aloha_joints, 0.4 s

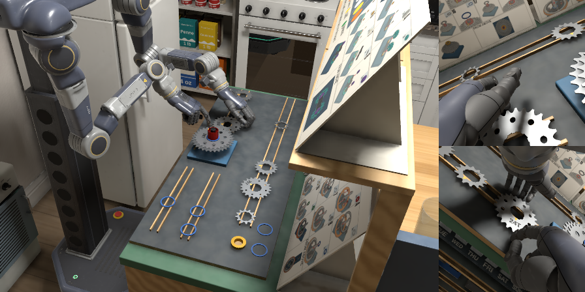R joints -51 12 -18 98 -30 -89 60, 319 116 19, 2 5 -100, 100 10 3, 0, tips 33 78 94, 29 110 121, 6 40 64, -10 37 59, -22 37 54. L joints 88 24 -103 107 22 -58 28, 461 155 14, 5 -29 -96, -100 -2 -5, 0, tips 64 -96 79, 23 -81 105, 5 -85 111, -13 -79 106, -32 -68 91. Torso joints 662. Base. Camera 780 -1077 899, -23 76 -61, 95 30 3
[1.531, 0.418, -1.794, 1.870, 0.382, -1.009, 0.483, 0.00, 0.064, -0.096, 0.079, 0.023, -0.081, 0.105, 0.005, -0.085, 0.111, -0.013, -0.079, 0.106, -0.032, -0.068, 0.091, -0.898, 0.204, -0.318, 1.715, -0.516, -1.552, 1.054, 0.00, 0.033, 0.078, 0.094, 0.029, 0.110, 0.121, 0.006, 0.040, 0.064, -0.010, 0.037, 0.059, -0.022, 0.037, 0.054, 0.662, 0.000, 0.000, 0.000]

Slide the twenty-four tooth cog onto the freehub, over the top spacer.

[1.584, 0.419, -1.859, 1.890, 0.367, -1.004, 0.499, 0.00, 0.064, -0.096, 0.079, 0.023, -0.081, 0.105, 0.005, -0.085, 0.111, -0.013, -0.079, 0.106, -0.032, -0.068, 0.091, -0.888, 0.221, -0.311, 1.692, -0.506, -1.538, 1.044, 0.00, 0.033, 0.078, 0.095, 0.029, 0.110, 0.121, 0.006, 0.040, 0.064, -0.010, 0.037, 0.060, -0.022, 0.037, 0.055, 0.662, 0.000, 0.000, 0.000]
